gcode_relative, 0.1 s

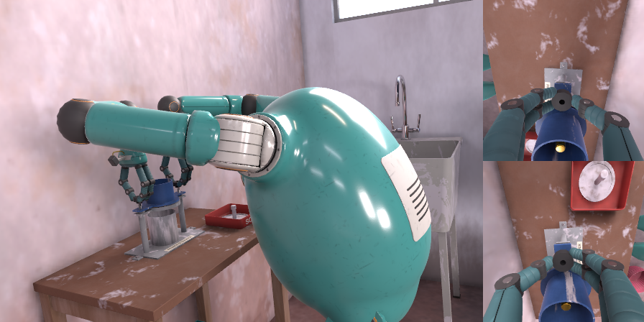R 509 -85 173, 1 2 -100, -100 -1 -1, 21, tips 0 -22 145, 12 17 146, -12 16 146. L 506 93 174, 0 0 -100, 100 2 0, 21, tips 0 19 145, 12 -18 146, -12 -20 146. Base. Camera -396 939 454, 53 -83 -17, -85 -52 -10

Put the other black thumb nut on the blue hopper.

T1 G91 G1 X0.3 Y0.0 Z-1.2 A0.0 B0.0 C0.0 S6.4
T2 G91 G1 X0.0 Y0.0 Z-1.7 A0.0 B0.0 C0.0 S5.4
